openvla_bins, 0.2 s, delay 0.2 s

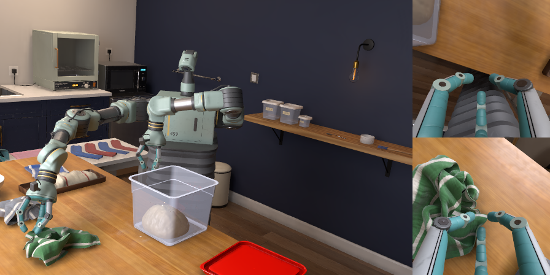R -536 283 1293, -13 93 -35, -89 4 45, 27, tips 0 -22 147, 19 11 147, -18 10 147. L -220 114 1654, -15 97 20, -98 -12 -14, 34, tips 0 25 147, 22 -12 147, -22 -13 146. Base. Camera 1579, 9 -96 -25

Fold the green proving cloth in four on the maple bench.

128 129 129 131 128 127 31 128 129 128 127 128 128 128 128 128 128 128 128 128 128 128 61 128 128 128 128 128 128 128 128 128 128 128 128
